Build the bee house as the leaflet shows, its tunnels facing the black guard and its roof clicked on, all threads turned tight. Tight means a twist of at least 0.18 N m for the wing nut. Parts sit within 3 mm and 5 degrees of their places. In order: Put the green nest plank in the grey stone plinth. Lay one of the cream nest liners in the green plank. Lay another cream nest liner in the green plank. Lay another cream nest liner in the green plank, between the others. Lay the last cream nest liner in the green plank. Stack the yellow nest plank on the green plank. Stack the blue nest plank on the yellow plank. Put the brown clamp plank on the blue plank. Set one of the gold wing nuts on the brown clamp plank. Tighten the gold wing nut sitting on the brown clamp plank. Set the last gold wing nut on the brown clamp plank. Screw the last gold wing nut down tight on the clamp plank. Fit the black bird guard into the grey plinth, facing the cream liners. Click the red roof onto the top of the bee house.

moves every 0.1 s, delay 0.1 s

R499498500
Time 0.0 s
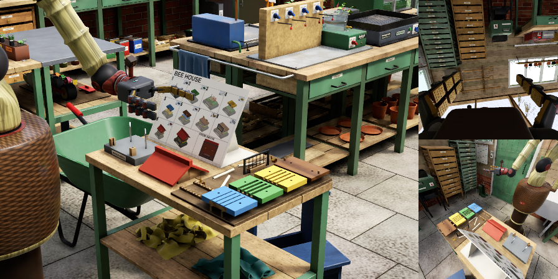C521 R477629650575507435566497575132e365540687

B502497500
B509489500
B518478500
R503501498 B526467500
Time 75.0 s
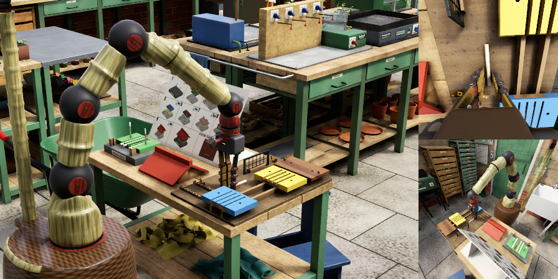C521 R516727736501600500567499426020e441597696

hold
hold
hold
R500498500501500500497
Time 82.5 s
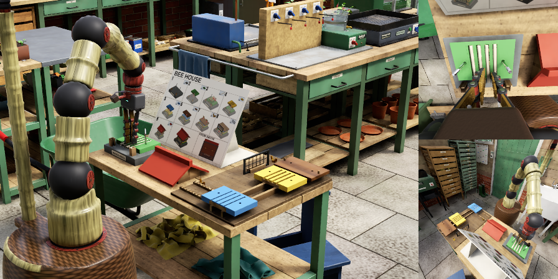C521 R426716815495600497567502426016e410599727

R512480472517509496540
R520481460519512495540
R527485452519514495540
R534489448518516495540
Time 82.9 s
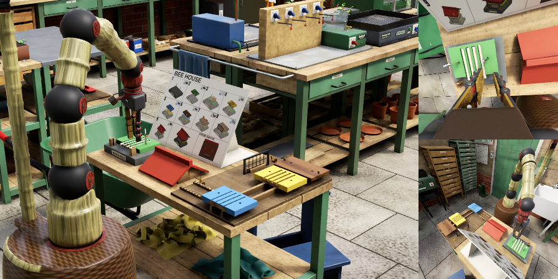C521 R433709803501598521557517420029e407590705

R538492446516517495540
R541494446513518495540
R544495448510518495540
R547496450507519496540
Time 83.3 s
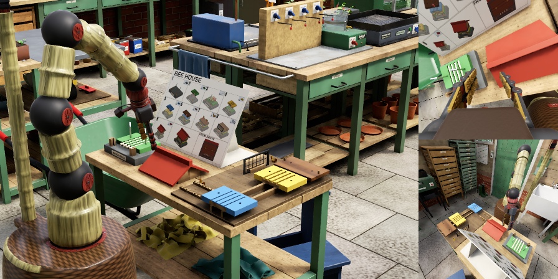C521 R448706782514590541539533414064e401586678

R550497452506519496537
R553499454504520497500
R556500456502520497500
R559500459501520499500
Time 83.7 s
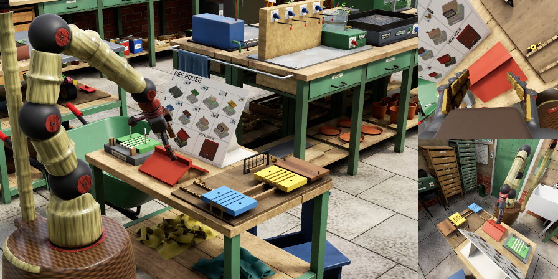C521 R469705764529585543516540410100e394587668

R560501461500520500500
R562502464499521501500
R563502468498520502500
R565502472498520504500
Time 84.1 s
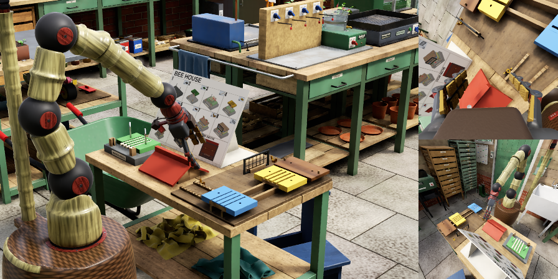C521 R493706750538586535491541409106e398587673

R567502475498519506500
R568503479498519508500
R568504482497519510500
R568504487496518511500
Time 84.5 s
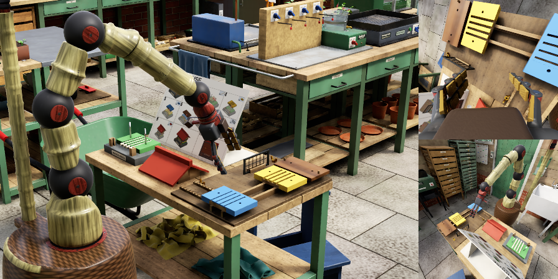C521 R519708741537590523464537414106e414588682

R567505491496517513500
R564507496495516514500
R560508499495515516500
R551509502494513516500
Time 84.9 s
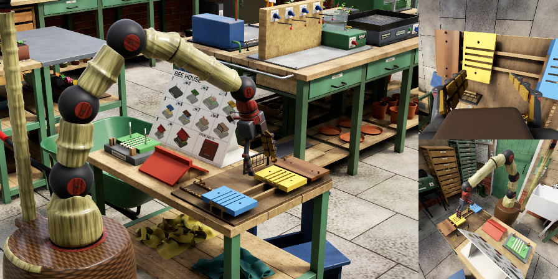C521 R546710738522597511439522424106e441595692

R541510503494511516500
R524512503495508513500
R510513502496505508500
R500508501498502503500
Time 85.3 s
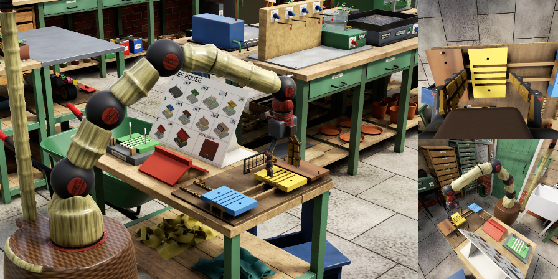C521 R561715740501600501426502433106e466611700

hold
hold
hold
hold
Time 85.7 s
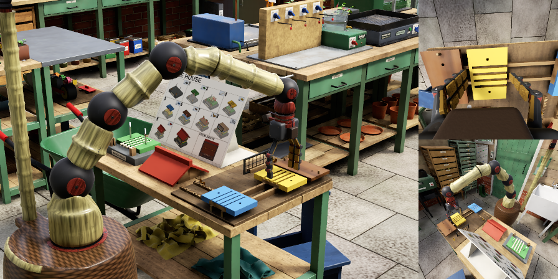C521 R560717740500600500425500433106e468613702

hold
hold
R498498501
hold
hold
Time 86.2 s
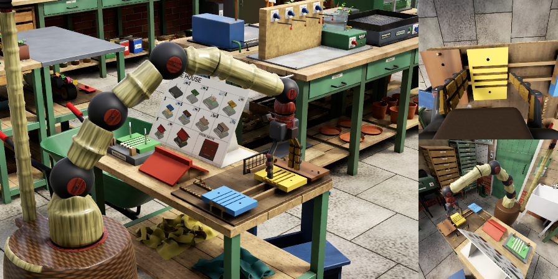C521 R560717740500600500426500433106e468613702

hold
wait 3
R497504501
R495509501
R495512501
